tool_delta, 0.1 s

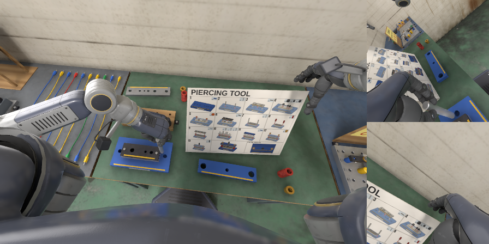R 352 368 289, 0 100 0, 14 0 99, 96, tips 15 -12 123, 21 106 124, 4 106 125, -13 107 122, -28 104 102. L -85 505 194, -1 100 0, -99 -1 15, 6, tips 15 -33 124, 25 -52 126, 6 -56 125, -10 -42 56, -22 -42 51. Base. Head 8 62. Camera 693, 0 88 47, 100 0 0

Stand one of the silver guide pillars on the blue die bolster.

R500500500t500500500 L506495523500500500494t502483495i497508497m499508496r500500500l501500500 B500500500
